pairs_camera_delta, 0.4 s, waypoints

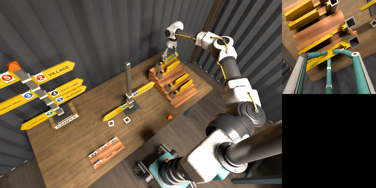R 220 -292 1243, -9 57 82, -94 -32 12, 19, tips 0 -12 200, 19 12 200, -11 7 201. Base. Camera 1104, 3 -53 -84

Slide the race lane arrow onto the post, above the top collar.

position x=+0 y=+0 z=+0 grip=-19 thumb thumb_x=+0 thumb_y=+14 thumb_z=-6 index index_x=-18 index_y=-11 index_z=-6 middle middle_x=+19 middle_y=-12 middle_z=-9 | base forward=+0 left=+0 turn_left=+0.0
